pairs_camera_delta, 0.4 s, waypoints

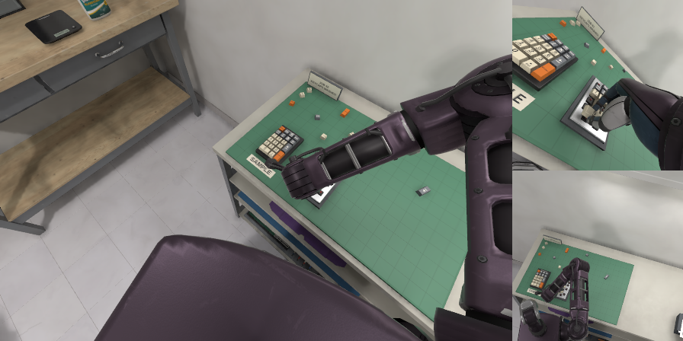R 140 25 583, 0 46 89, 68 -65 34, 4, tips 13 27 105, 13 51 106, 5 37 56, -8 35 50, -18 34 46. Base. Camera 588, 0 -46 -89

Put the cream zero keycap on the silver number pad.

position x=+0 y=+2 z=+5 grip=-4 thumb thumb_x=+1 thumb_y=+6 thumb_z=-1 index index_x=+1 index_y=-5 index_z=-1 middle middle_x=+0 middle_y=+0 middle_z=+0 ring ring_x=+0 ring_y=+0 ring_z=+0 little little_x=+0 little_y=+0 little_z=-1 | base forward=+0 left=+0 turn_left=+0.0
